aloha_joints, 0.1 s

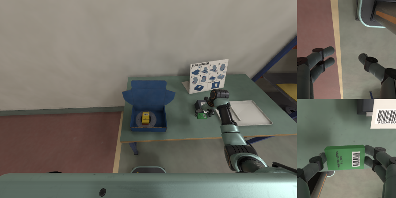R joints 18 26 82 25 -101 86, 502 -411 923, 0 0 -100, 1 -100 0, 65, tips 0 -44 146, 12 38 147, -12 38 146. L joints -64 8 91 8 -40 90, -144 286 701, -24 0 -97, 0 -100 0, 44, tips 0 31 145, 12 -30 147, -12 -30 147. Torso joints 840. Base. Head 0 52. Camera 127 -1 1596, 62 0 -78, 0 -100 0
[-1.119, 0.138, 1.582, 0.132, -0.706, 1.579, 0.35, 0.000, 0.031, 0.145, 0.012, -0.030, 0.147, -0.012, -0.030, 0.147, 0.317, 0.455, 1.428, 0.440, -1.760, 1.502, 0.52, 0.000, -0.044, 0.146, 0.012, 0.038, 0.147, -0.012, 0.038, 0.146, 0.840, 0.000, 0.000, 0.000, 0.000, 0.900]

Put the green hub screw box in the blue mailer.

[-1.119, 0.136, 1.585, 0.128, -0.710, 1.580, 0.35, 0.000, 0.031, 0.145, 0.012, -0.030, 0.146, -0.012, -0.030, 0.147, 0.320, 0.455, 1.421, 0.441, -1.758, 1.499, 0.40, 0.000, -0.031, 0.145, 0.012, 0.028, 0.145, -0.012, 0.029, 0.145, 0.840, -0.024, 0.051, 0.002, -0.002, 0.899]
